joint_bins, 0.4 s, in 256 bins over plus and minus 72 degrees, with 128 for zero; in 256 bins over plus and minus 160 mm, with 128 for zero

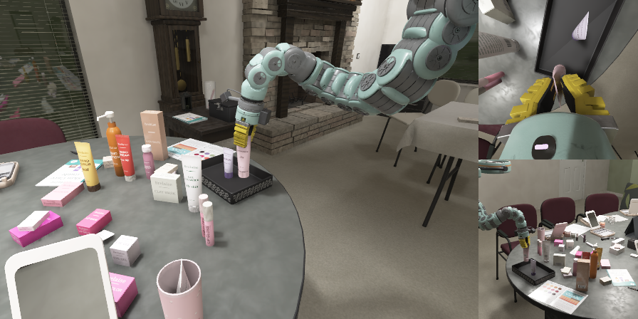R joints -51 10 36 25 70 -37 -148, 594 190 910, 18 9 -98, 42 -91 -1, 7. Torso joints 610. Camera 69 641 1171, 70 -58 -42, -64 -77 -1

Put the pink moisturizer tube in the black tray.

123 125 126 122 117 134 109 2 128
